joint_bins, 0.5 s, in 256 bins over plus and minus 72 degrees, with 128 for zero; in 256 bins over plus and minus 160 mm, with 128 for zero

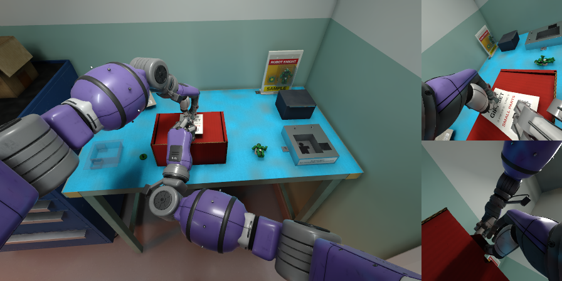R joints 52 4 -68 74 -76 -81 85, 581 -8 137, 83 -42 -37, 43 5 90, 14, tips 18 33 124, 23 62 125, 6 61 125, -10 42 59. L joints 92 8 -70 46 73 -50 -14, 667 -17 124, 2 -1 -100, -70 71 -2, 0, tips 15 -42 124, 24 -49 125, 6 -49 125, -10 -43 57. Torso joints 469. Base. Head -8 47. Camera 146 -11 557, 68 -10 -73, -14 -99 0

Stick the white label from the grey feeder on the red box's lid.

127 129 128 132 128 127 126 50 126 126 128 128 128 128 128 128 128 128 127 131 128 128 128 128 128 128 128 0 128 128 128 128 128 128 128 128 128 128 128 128 128 128 128 128 128 128
